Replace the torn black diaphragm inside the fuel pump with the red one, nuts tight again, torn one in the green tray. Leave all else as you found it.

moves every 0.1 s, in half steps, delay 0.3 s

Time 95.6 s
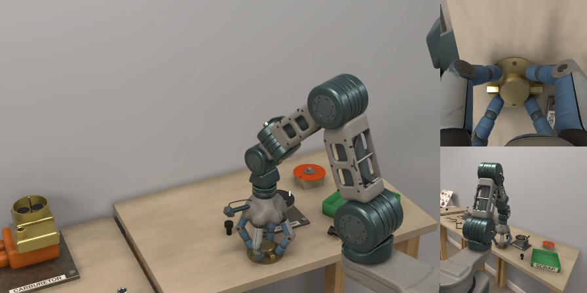C528 R518777630500600500536500593056t500463657i538500657m500538657r463500657e556660593

R501486496t500507498i490500497m500489497r511500497
R501468498t500512496i483500494m500481494r519500494
R501444498t500497501i503500501m500499501r500500501
R503428505t500506502i506500502m500506502
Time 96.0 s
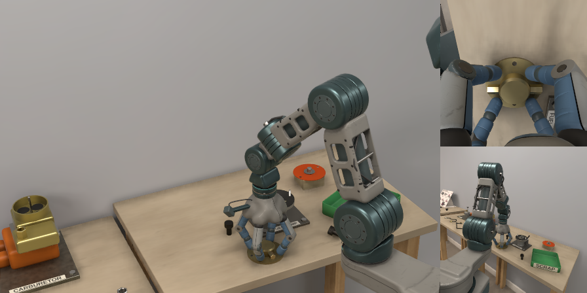C528 R518776630500600500536500593057t500464657i536500657m500540657r461500657e556660592

R507422519t500497502i504500503m500504503r496500503
R513432541t500505498i490500498m500492498r509500498
R521450566t500505500i491500501m500491501r510500500
R526468584t500503501i497500501m500491501r503500501
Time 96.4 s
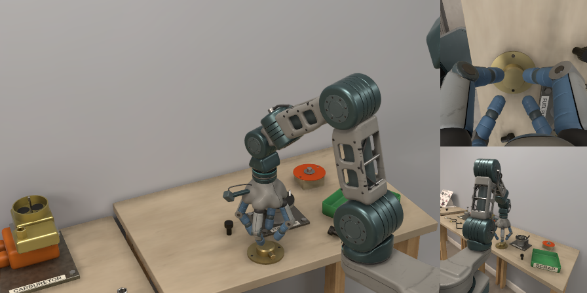C528 R518764631500600500536500593046t500470657i533500656m500535656r466500657e561658587

R529480596t500502502i499500502m500499502r501500502
R528490598t500500501i501500500m500499500
R527496595t500507497i490500496m500492496r510500496
R524500577t500502500i499500500m500499500r501500500
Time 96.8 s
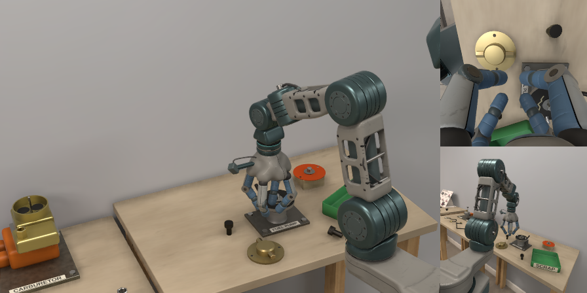C528 R522754646500600500536500593033t500474657i526500657m500526657r473500657e565658591

R518502553t500506498i492500498m500492498r508500497
R511502528t500508497i488500495m500488495r512500495
Rt500498500i503500501m500502501r498500501
R502500501t500495502
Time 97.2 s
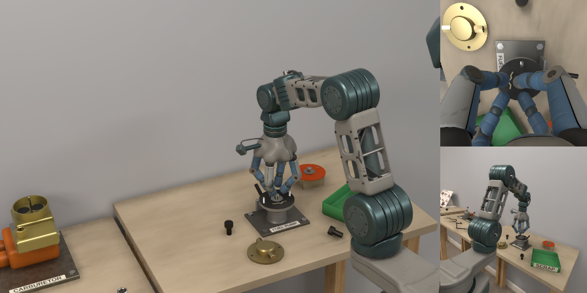C528 R527753665500600499536501593026t500478657i522500656m500523656r478500656e564662604

Ri509500504
Rm500504502
R501502496
R501508496
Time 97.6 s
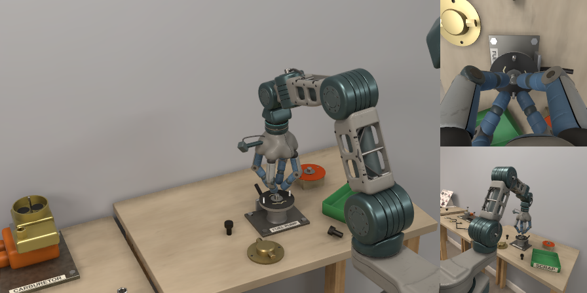C528 R528753667500600500536500593026t500477657i522500656m500522656r478500656e564663607

R501514496
R503524497
R503530497
R503528497
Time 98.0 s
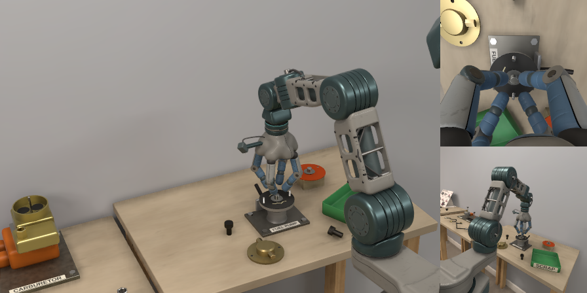C528 R527754667500600500536500593029t500476657i524500658m500524658r476500657e564663607

R501522496
R501516496
R501510498
hold
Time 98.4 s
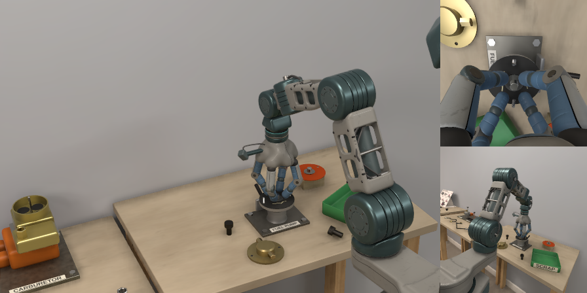C528 R528760667500600500536500593029t500476657i524500658m500524658r476500657e563664608

R503502497
Rt500505500i495500500m500495500r504500500
hold
Rt500505500i495500500m500495500r504500500
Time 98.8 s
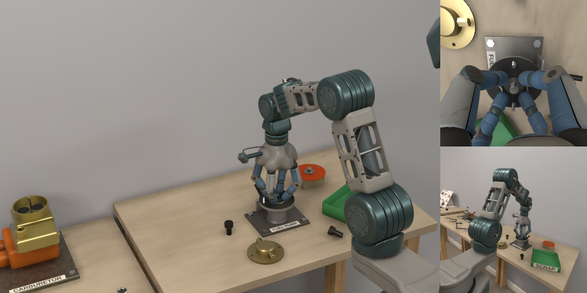C528 R527761667500600500536500593029t500476657i524500658m500524657r476500657e562664609

Rt500505500i495500500m500495500r504500500
Rt500505500i495500500m500495500r504500500
Rt500505500i495500500m500495500r504500500
Rt500505500i495500500m500495500r504500500
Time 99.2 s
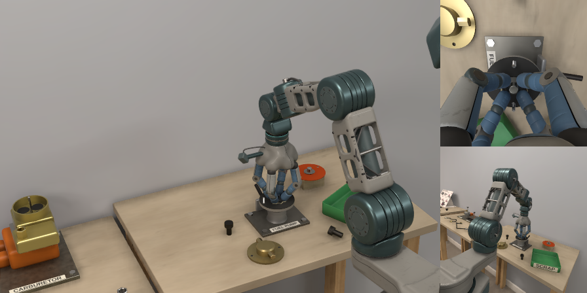C528 R528761667500600500536500593019t500481658i519500658m500519657r480500657e563664609

Rt500501500i497500500m500499500r504500501
Ri500500499m500500499r504500500
Rt500505498i494500497m500494497r503500498
Rt500509496i488500494m500488494r509500494
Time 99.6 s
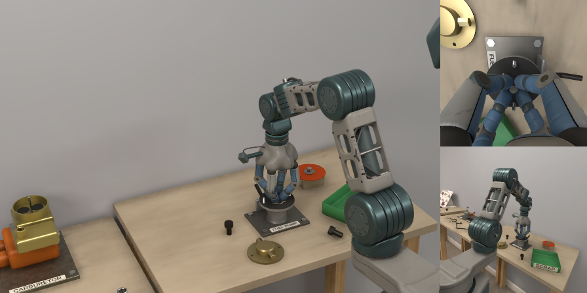C528 R528761667500600500536500593012t500485659i515500658m500516658r484500657e563664609

Rt500512494i483500491m500483491r514500491
R501504498t500513494i482500491m500482491r515500492
hold
hold
